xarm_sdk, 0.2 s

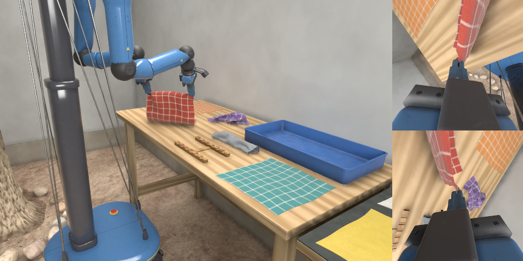R 464 -95 186, 34 31 -89, 67 59 46, 1. L 304 84 181, 35 30 -89, -66 -59 -46, 2. Base. Camera -301 -1316 478, 52 79 -32, 84 -54 1
right.set_servo_cartesian([464.2, -95.1, 185.7, 152.8, -0.4, 131.8])
right.set_gripper_position(10)
left.set_servo_cartesian([303.5, 83.8, 181.0, -152.4, -0.6, -48.6])
left.set_gripper_position(19)
base.move(0.0, 0.0, 0.0)

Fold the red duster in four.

right.set_servo_cartesian([456.1, -103.0, 174.7, 153.3, -0.5, 131.8])
right.set_gripper_position(0)
left.set_servo_cartesian([294.2, 77.3, 168.7, -153.2, -0.4, -48.6])
left.set_gripper_position(47)
